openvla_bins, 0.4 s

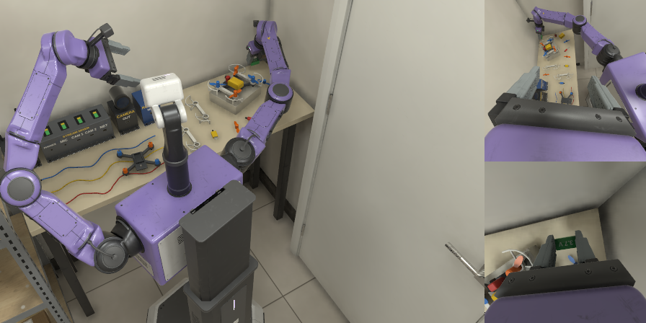R 50 -438 2030, -22 31 92, 88 -34 32, 39. L -307 -257 1289, 58 4 81, 34 89 -29, 94. Base. Camera 1318, 2 -66 -75

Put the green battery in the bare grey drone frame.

93 134 70 129 107 105 78 128 128 128 128 128 128 255 128 128 128
